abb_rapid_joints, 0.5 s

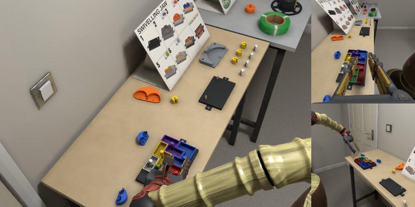R joints -53 -2 79 41 133 -93 129, 501 280 146, 36 -74 -57, -90 -43 -1, 37. Torso joints 152. Base. Camera 148 651 1014, 50 -43 -75, -69 -72 -5
MoveAbsJ [-52.7,-1.7,79.1,40.7,132.5,-93.1,128.8], vmax, fine, tool0;
g_MoveTo 36.7;
Set_torso [152.2];
Set_base [0.0,0.0,0.0];

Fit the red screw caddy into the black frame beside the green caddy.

MoveAbsJ [-57.4,-5.3,80.5,42.2,134.8,-97.2,131.4], vmax, fine, tool0;
g_MoveTo 69.7;
